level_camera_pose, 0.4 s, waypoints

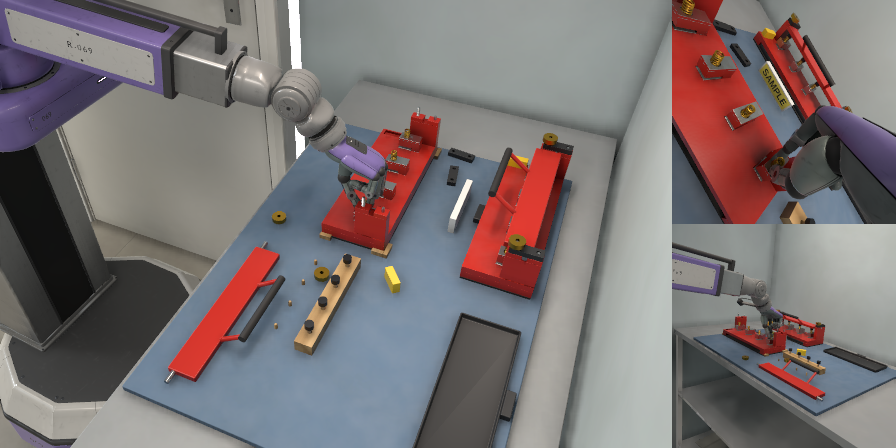R 49 736 824, -1 99 -17, 100 0 -5, 0, tips 15 37 122, 16 61 122, 6 33 78, -8 30 71, -17 30 63. Base. Camera 820, 0 69 72, 100 0 0
R512684456499599483600500495000t500500500i500500500m500500500r500500500l500500500 B500500500

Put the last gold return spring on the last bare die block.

R512683456t500497500i499503501r500500499l500500499
